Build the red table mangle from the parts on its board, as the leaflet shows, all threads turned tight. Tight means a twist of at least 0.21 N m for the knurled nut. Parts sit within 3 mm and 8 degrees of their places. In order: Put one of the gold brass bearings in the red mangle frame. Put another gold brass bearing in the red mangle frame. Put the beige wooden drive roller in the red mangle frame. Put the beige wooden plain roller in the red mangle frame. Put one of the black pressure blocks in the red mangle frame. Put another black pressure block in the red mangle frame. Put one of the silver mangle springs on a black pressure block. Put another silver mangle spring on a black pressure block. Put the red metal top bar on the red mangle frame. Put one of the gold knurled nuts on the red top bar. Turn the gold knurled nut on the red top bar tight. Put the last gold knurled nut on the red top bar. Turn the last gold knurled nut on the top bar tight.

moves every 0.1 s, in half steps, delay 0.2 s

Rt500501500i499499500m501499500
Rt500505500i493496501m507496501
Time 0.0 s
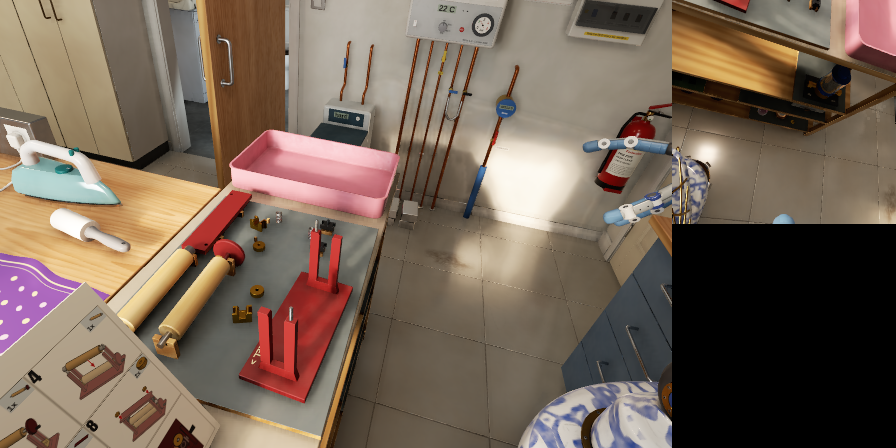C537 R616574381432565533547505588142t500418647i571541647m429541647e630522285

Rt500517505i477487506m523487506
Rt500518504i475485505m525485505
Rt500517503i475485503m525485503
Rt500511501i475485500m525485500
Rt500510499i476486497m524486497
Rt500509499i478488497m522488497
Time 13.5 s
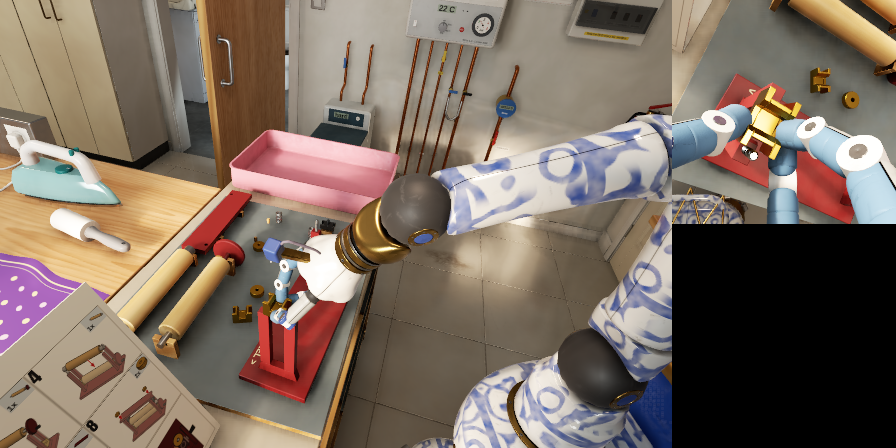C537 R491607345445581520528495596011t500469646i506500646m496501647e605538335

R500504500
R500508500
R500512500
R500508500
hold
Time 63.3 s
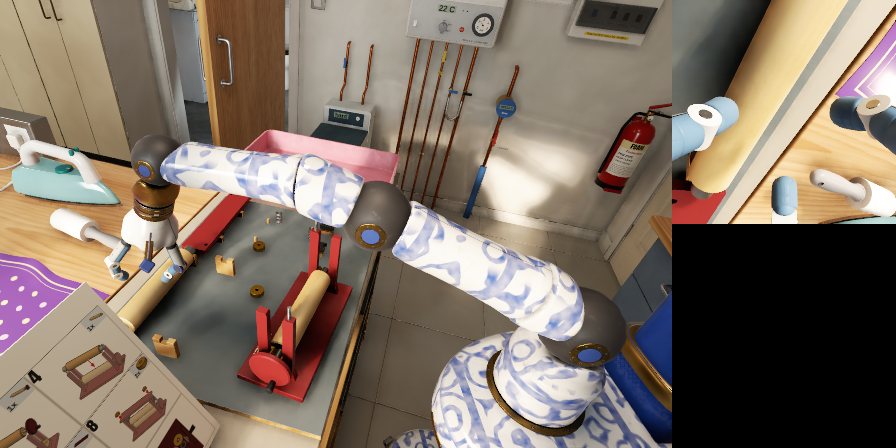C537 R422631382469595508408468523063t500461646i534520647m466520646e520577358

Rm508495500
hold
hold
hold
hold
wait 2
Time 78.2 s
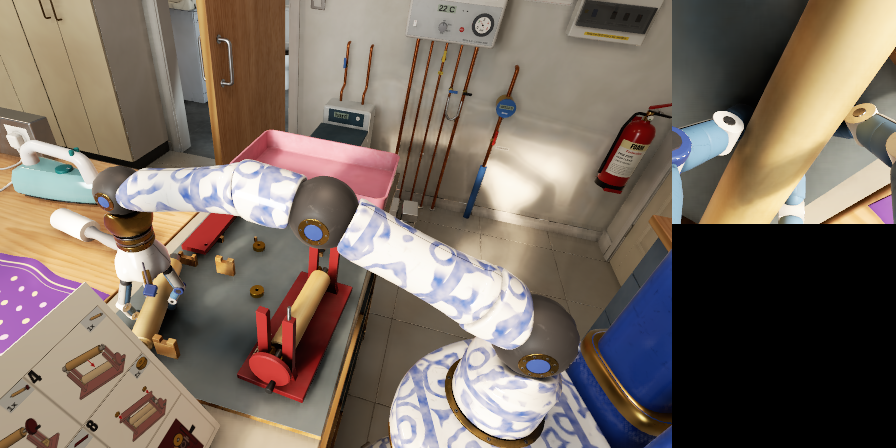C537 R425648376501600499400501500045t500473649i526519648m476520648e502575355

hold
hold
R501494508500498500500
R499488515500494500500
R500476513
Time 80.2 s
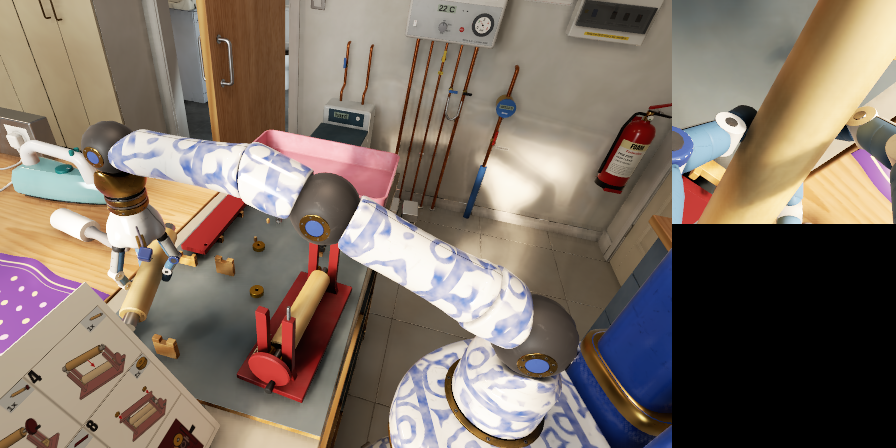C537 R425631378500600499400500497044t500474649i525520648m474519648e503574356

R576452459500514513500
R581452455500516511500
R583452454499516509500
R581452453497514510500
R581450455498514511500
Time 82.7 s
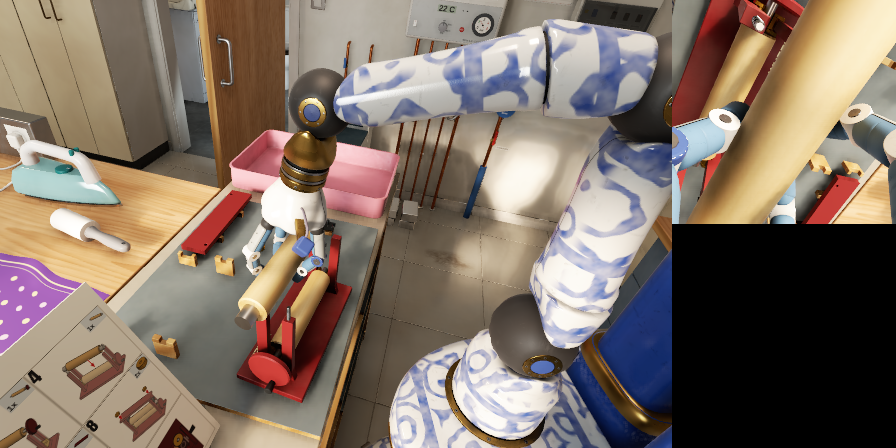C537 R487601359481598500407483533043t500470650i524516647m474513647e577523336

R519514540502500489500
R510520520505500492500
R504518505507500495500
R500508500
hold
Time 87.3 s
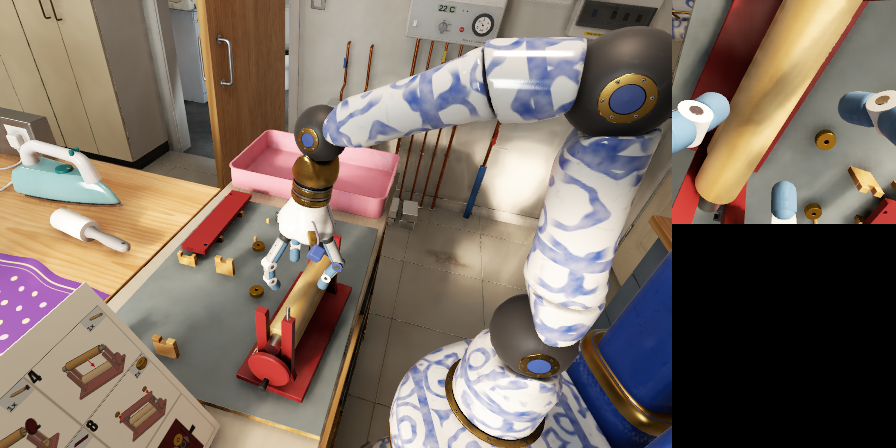C537 R493617370489599496406491533074t500455646i539522647m461522647e568523340

R501486504499506503500
R504470509500514504500
R509454518500522506500
R510446526499528509500
R513448534497532510500
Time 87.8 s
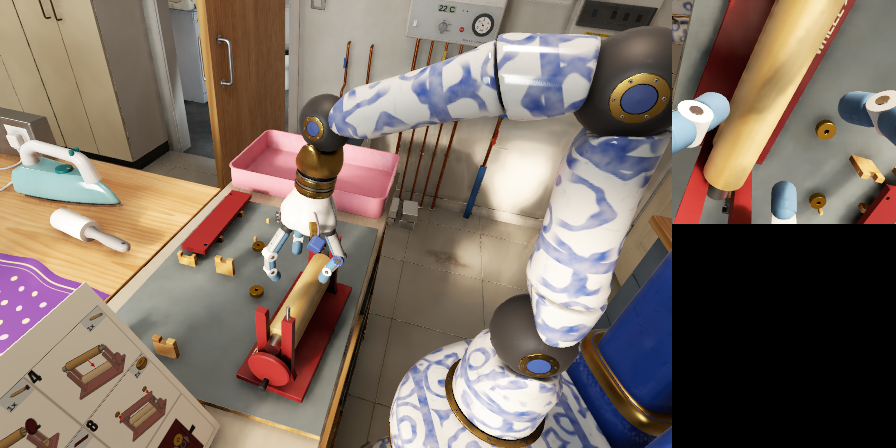C537 R493612371487599496409490539074t500455646i539522647m461522647e570523339

R513456540497534510500
R515466546498536511500
R516476549496536512500
R518486553496534512500
R517496558496534512500
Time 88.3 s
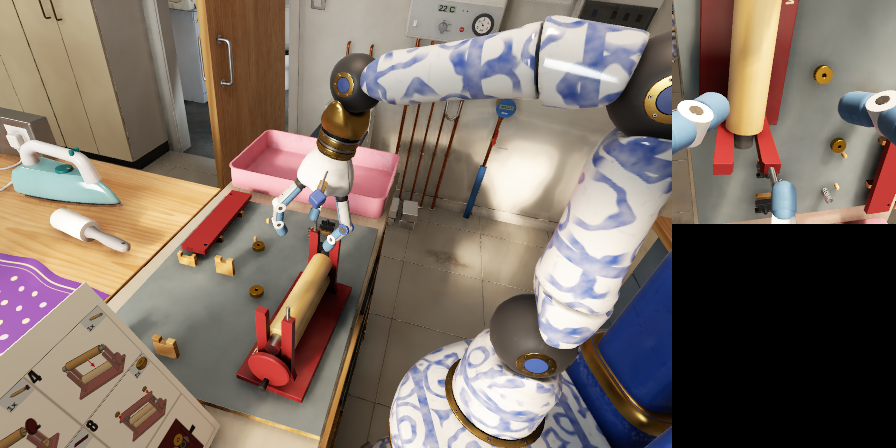C537 R497600382476597500427482566074t500455646i539522647m461522647e578523338

R521506561494534513500
R522514564492534512500
R523522568492532512500
R522530571492532514500
R523538573492534514500
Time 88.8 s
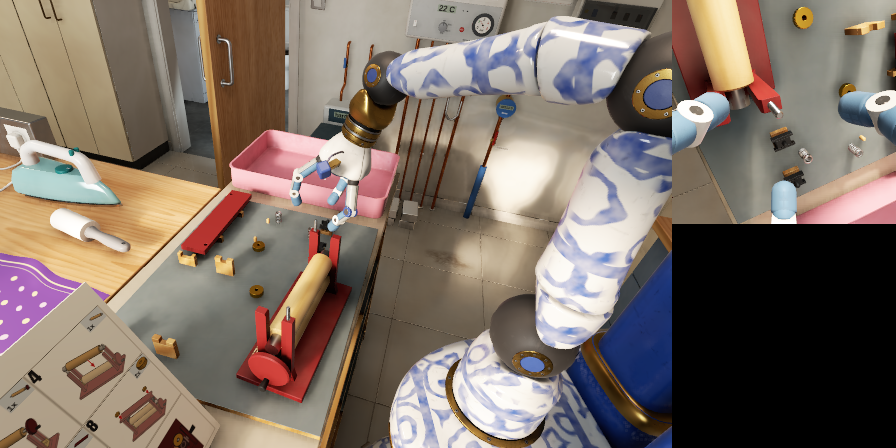C537 R502601398466594502453481586074t500455646i539522647m461522647e578523339

R524542574490534514500
R526544576490532514500
R527544577490532514500
R527544577490532514500
R525546578490532514500
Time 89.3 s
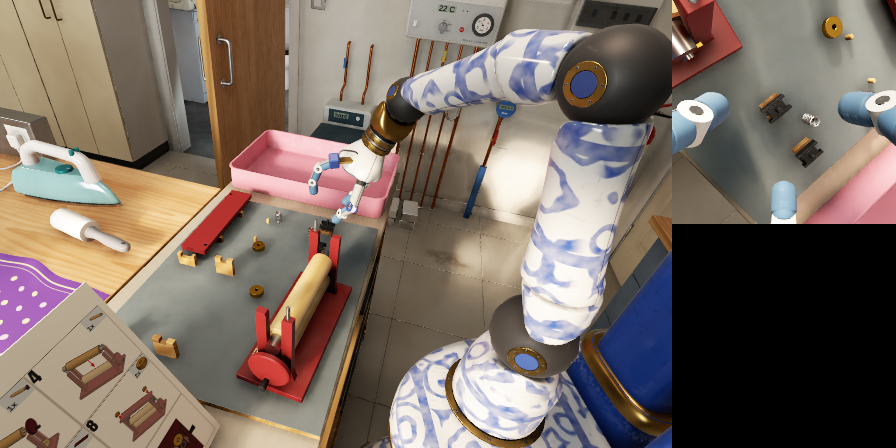C537 R508612419455589506484486598074t500455646i539522647m461522647e570524346

R525546578490532514500
R524544576490532514500
R517548568490528514500
R507554559492524514500
R496550540496514508500
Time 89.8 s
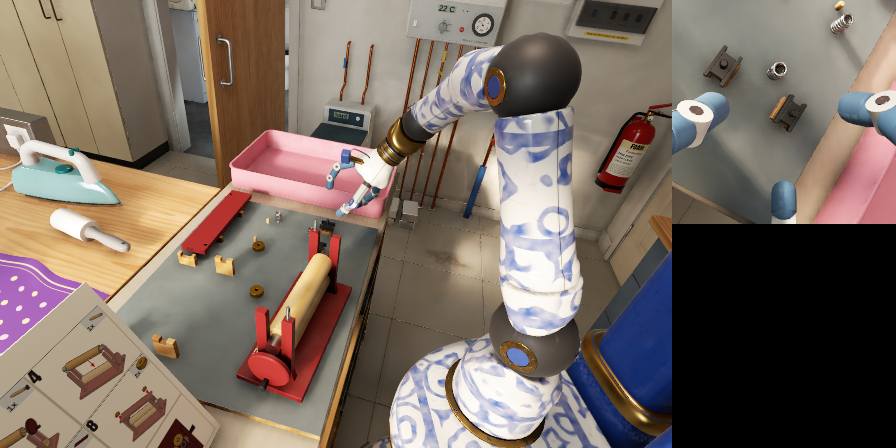C537 R515624440446583511515496599074t500455646i539522647m461522647e558529361

R488540519499506503500
R489522504
R496508500
hold
hold
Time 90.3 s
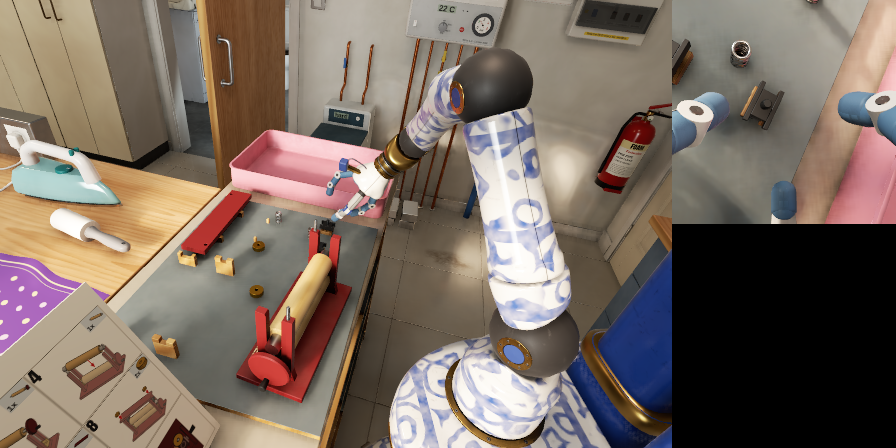C537 R514635448443581514524500597074t500455646i539522647m461522647e552536373

hold
hold
R497498499
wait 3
Rt500504500i487493501m513493501
Ri491495503m509495503
Ri491495503m509495503
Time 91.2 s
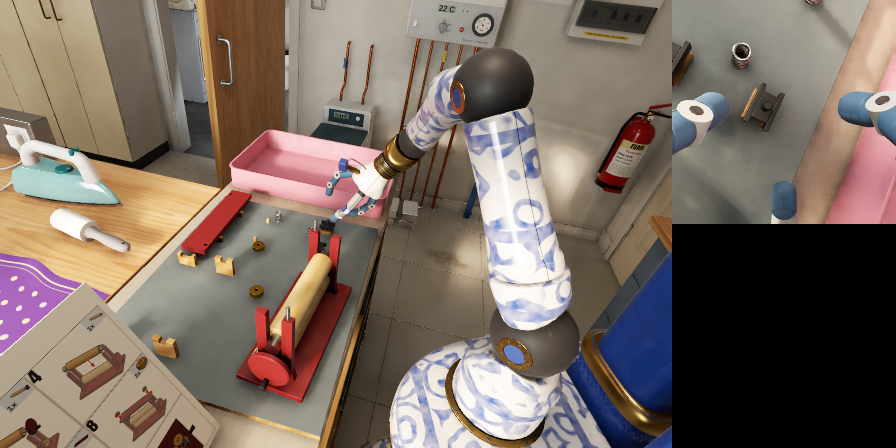C537 R513634448443581514524500597074t500455646i539522647m461522647e552536372

Ri490494501m511494501
Ri487493499m513492499
Ri486492498m514492498
Ri486492497m513492497
hold
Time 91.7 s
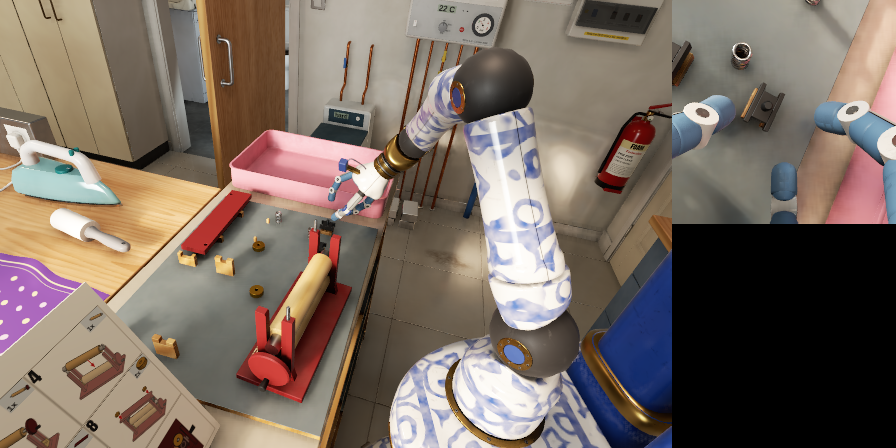C537 R513634448443581514524500597048t500459647i524514649m477514650e552536372

hold
Ri498499500
hold
hold
R493518505
R488536509
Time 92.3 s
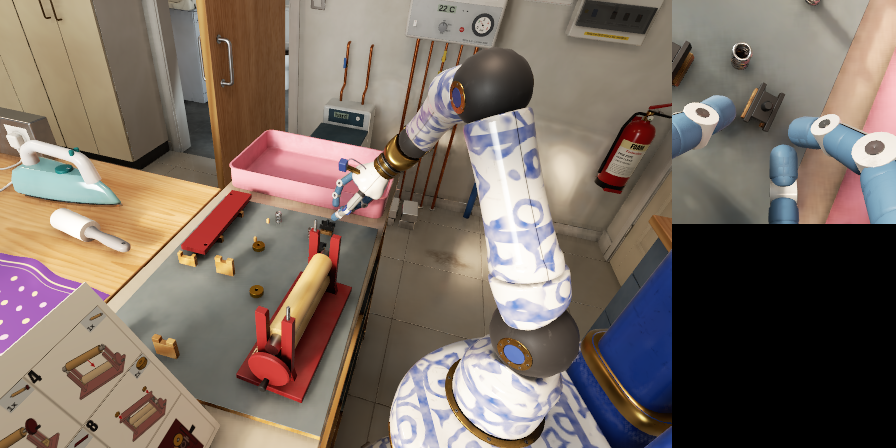C537 R513634448443581514524500597028t500459646i511506647m489506647e552536372

R483544511
R482542509
R484536504
R487528500
R493514498
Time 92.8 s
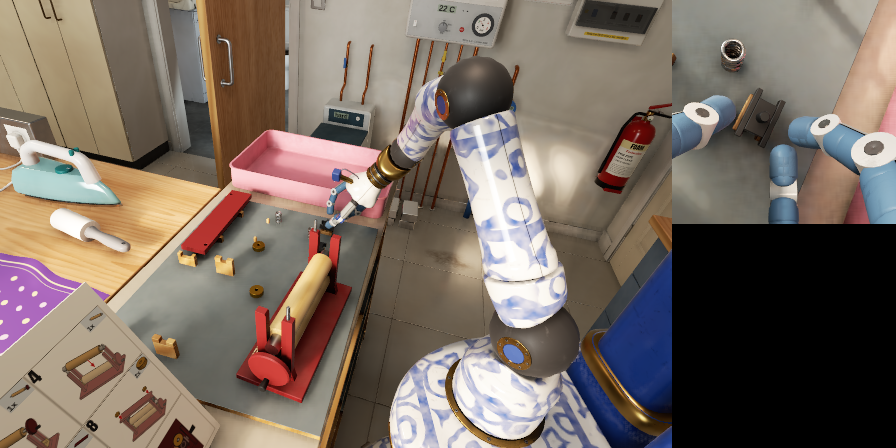C537 R510643449443581514524500597028t500459646i511506647m489506647e548540378

hold
hold
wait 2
Rt500505500i495497500m505498500
hold
Rt500505500i495497500m505497500
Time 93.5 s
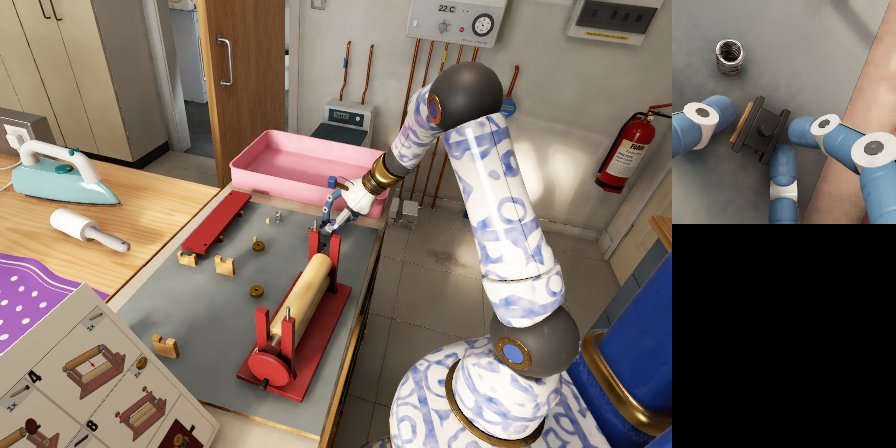C537 R508647449443581514524500597028t500459646i511506647m489506647e547542379

Rt500505500i496498499m504497499
Rt500505500m504498499
Rt500505500
Rt500501500
Rt500505499i491495495m509495495
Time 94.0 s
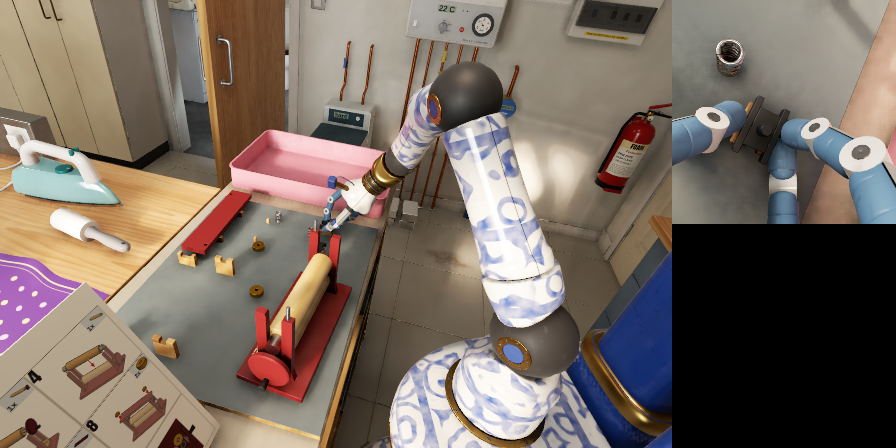C537 R508647449443581514524500597016t500466647i507503647m493503647e547542379

Rt500510496i485492490m515492490
Rt500513495i481490487m518490487
R500488500
R500466500t500513496m518491488
R498446490
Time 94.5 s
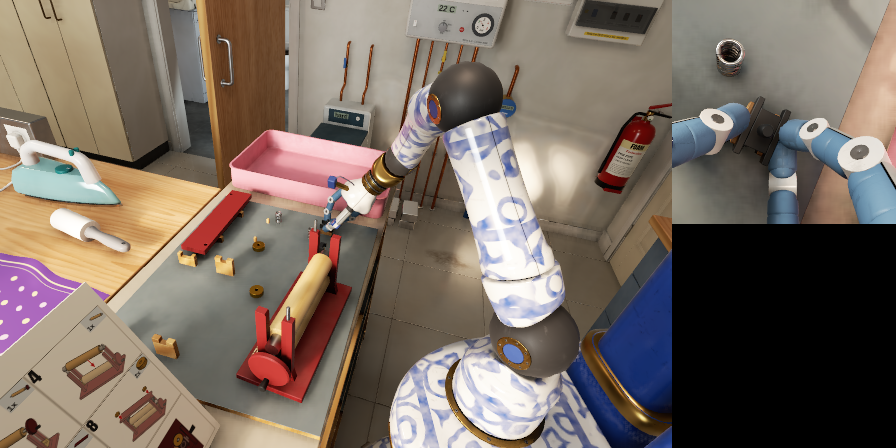C537 R508647449443581514524500597013t500469646i506502647m495502647e547542379

R498432473501502502500
R497428452
R496430433500504500500
R497434422
R496434420497504499500
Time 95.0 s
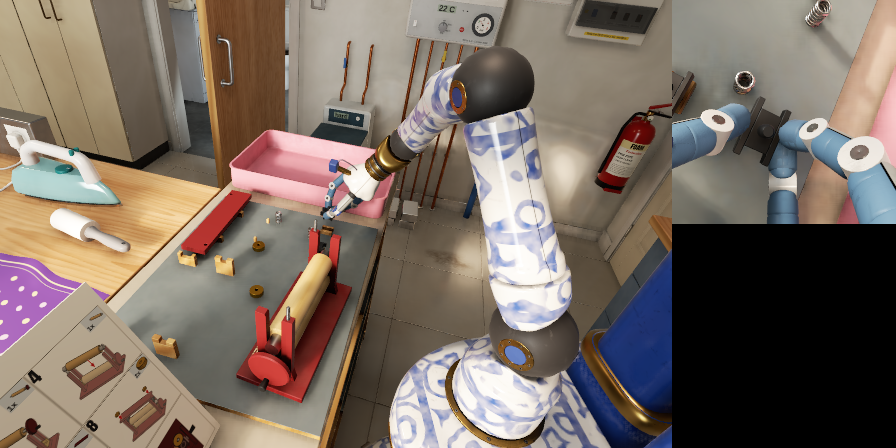C537 R508632444443580515525500597012t500469646i506502647m495502647e552534369

R496434420
R496434420497502499500
R495436419498502501500
R495436419500504500500
R495440419
